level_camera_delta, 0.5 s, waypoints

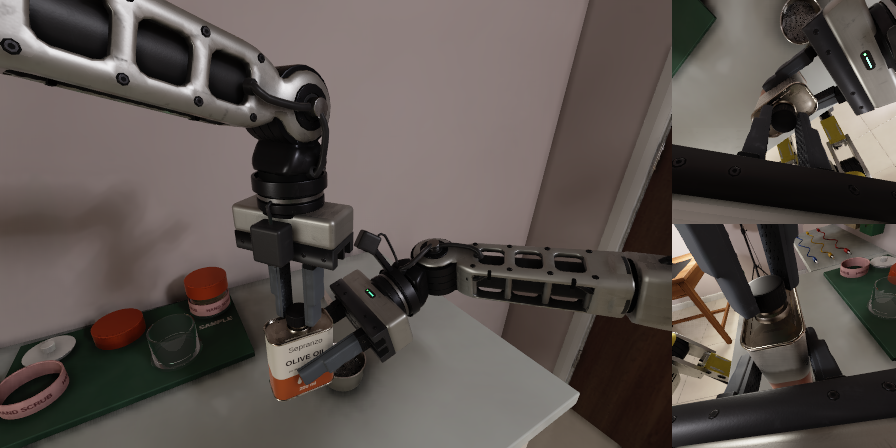R -40 286 281, -85 34 -41, -44 0 90, 44. L -42 217 281, 1 100 0, 90 -1 -43, 26. Base. Camera 426, 0 38 92, 100 0 0

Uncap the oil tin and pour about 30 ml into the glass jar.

R501500501500500500490 L500500499499375502474 B500500500
